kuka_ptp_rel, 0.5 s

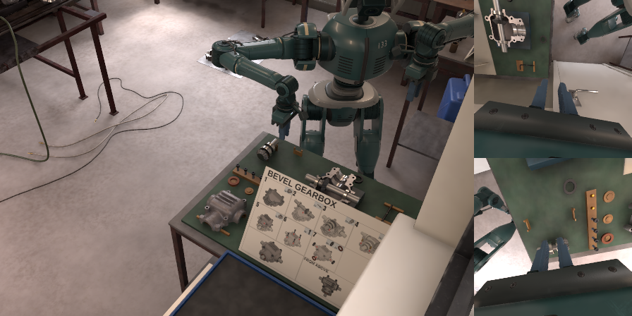R joints 112 74 -107 125 -84 89 -4, 361 -306 1026, 2 1 -100, 81 -59 1, 17. L joints 135 20 -107 78 -49 99 -81, 449 81 1259, 0 -1 -100, -70 71 -1, 22. Torso joints 426. Base. Camera 1663 -472 2157, -72 0 -69, 1 100 -1

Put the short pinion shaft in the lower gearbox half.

R: PTP_REL {A1 -7.60, A2 14.65, A3 -4.11, A4 8.09, A5 -11.83, A6 -4.88, A7 -5.45}
L: PTP_REL {A1 -0.05, A2 0.01, A3 -0.02, A4 -0.04, A5 -0.03, A6 -0.01, A7 -0.06}
